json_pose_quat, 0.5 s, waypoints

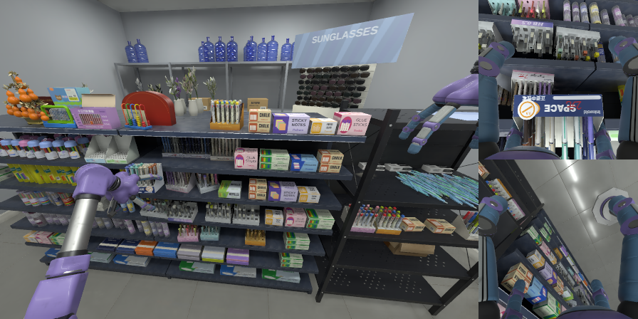R 433 -662 1404, 0 0 -100, 0 100 0, 195, tips 0 -110 179, 109 0 179, 0 109 179, -109 0 179. L 816 358 1081, 66 -11 -74, -40 78 -47, 195, tips 0 109 178, 100 0 182, 5 -108 179, -109 4 178. Camera 111 -15 1562, 89 -15 -43, -16 -99 0
{"right": {"position": [0.433, -0.662, 1.404], "rotation": [0.000, 0.000, -1.000, 0.000], "gripper": 0.195, "thumb": [0.000, -0.110, 0.179], "index": [0.109, 0.000, 0.179], "middle": [0.000, 0.109, 0.179], "ring": [-0.109, 0.000, 0.179]}, "left": {"position": [0.816, 0.358, 1.081], "rotation": [0.319, -0.285, 0.889, -0.164], "gripper": 0.195, "thumb": [0.000, 0.109, 0.178], "index": [0.100, 0.000, 0.182], "middle": [0.005, -0.108, 0.179], "ring": [-0.109, 0.004, 0.178]}}

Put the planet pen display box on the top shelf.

{"right": {"position": [0.432, -0.662, 1.404]}, "left": {"position": [0.796, 0.279, 1.268], "rotation": [0.320, -0.269, 0.892, -0.170], "gripper": 0.183, "middle": [0.000, -0.104, 0.181], "ring": [-0.105, 0.000, 0.180]}}
